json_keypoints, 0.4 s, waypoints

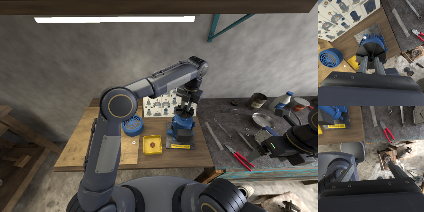R 173 -381 1171, 0 0 -100, 0 -100 0, 104. L 443 -157 1147, -1 1 -100, -59 -81 0, 21. Base. Camera 51 -5 1576, 69 -2 -73, -3 -100 0
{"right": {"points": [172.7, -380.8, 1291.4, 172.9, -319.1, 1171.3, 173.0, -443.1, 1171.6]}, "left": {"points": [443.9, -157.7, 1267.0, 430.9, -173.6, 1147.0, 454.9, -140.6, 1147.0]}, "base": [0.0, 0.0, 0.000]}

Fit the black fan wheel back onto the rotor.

{"right": {"points": [172.8, -380.1, 1291.6, 173.0, -318.3, 1171.5, 173.1, -442.3, 1171.7]}, "left": {"points": [442.5, -162.9, 1255.0, 432.2, -175.5, 1135.1, 450.7, -150.4, 1135.0]}, "base": [-0.1, -0.1, 0.000]}
